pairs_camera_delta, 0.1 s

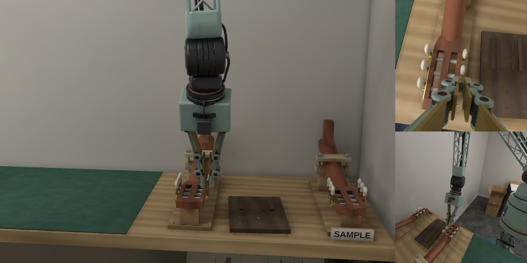R 25 118 1365, 3 84 54, 99 3 -10, 8. Camera 513, 1 -98 -20

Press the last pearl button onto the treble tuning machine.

position x=+0 y=+1 z=+0 grip=-8
